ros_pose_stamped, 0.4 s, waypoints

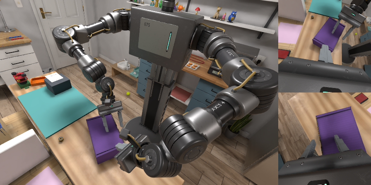R 522 36 960, 31 53 -79, 86 -50 1, 63. L 623 153 1046, -12 -72 -68, -99 17 0, 0. Base. Camera 816 311 1510, -68 -37 -63, -54 83 9
right_pose: {position: {x: 0.5215, y: 0.0362, z: 0.9602}, orientation: {x: -0.819, y: -0.473, z: -0.283, w: 0.160}}
right_gripper: {position: 0.0628}
left_pose: {position: {x: 0.6227, y: 0.1528, z: 1.0459}, orientation: {x: 0.592, y: -0.699, z: 0.258, w: 0.307}}
left_gripper: {position: 0.0000}
base: {forward: 0.0000, left: 0.0000, turn_left: 0.000}

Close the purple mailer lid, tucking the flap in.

right_pose: {position: {x: 0.5176, y: 0.0171, z: 0.9900}, orientation: {x: -0.820, y: -0.473, z: -0.280, w: 0.161}}
right_gripper: {position: 0.0625}
left_pose: {position: {x: 0.6229, y: 0.1534, z: 1.0452}, orientation: {x: 0.592, y: -0.699, z: 0.259, w: 0.307}}
base: {forward: -0.0001, left: 0.0000, turn_left: 0.001}
